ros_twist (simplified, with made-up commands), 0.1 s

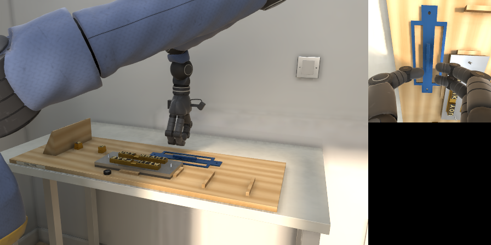R 753 -229 80, 0 0 -100, -100 -8 0, 22, tips 0 -23 158, 15 21 160, -15 22 160. Base. Camera -232 -723 447, 87 42 -26, 44 -90 1

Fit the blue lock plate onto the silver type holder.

twist: {linear: {x: 0.020, y: -0.023, z: -0.017}, angular: {x: 0.00, y: 0.00, z: 0.00}}
gripper: {position: 0.022}
thumb: {thumb_x: 0.000, thumb_y: 0.000, thumb_z: 0.000}
index: {index_x: 0.000, index_y: 0.000, index_z: 0.000}
middle: {middle_x: 0.000, middle_y: 0.000, middle_z: 0.000}
cmd_vel: {linear: {x: 0.000, y: 0.000}, angular: {z: 0.00}}
